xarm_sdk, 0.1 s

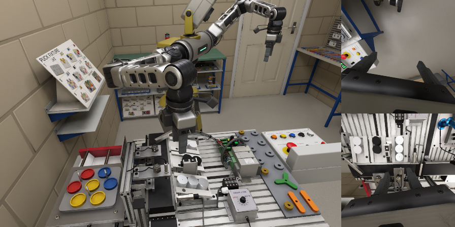R 300 -580 1112, -2 -1 -100, 75 -66 0, 45. L 396 244 1162, 0 0 -100, 0 100 0, 110. Base. Camera 520 -954 1485, -47 71 -53, 85 53 -4
right.set_servo_cartesian([299.8, -580.2, 1112.3, -179.7, 1.4, 48.7])
right.set_gripper_position(351)
left.set_servo_cartesian([396.3, 243.9, 1161.9, 180.0, 0.0, -180.0])
left.set_gripper_position(850)
base.move(0.0, 0.0, 0.0)

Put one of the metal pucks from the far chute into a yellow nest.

right.set_servo_cartesian([341.7, -553.0, 1096.3, -180.0, 2.9, 42.2])
left.set_servo_cartesian([396.4, 243.9, 1161.9, 180.0, 0.0, -180.0])
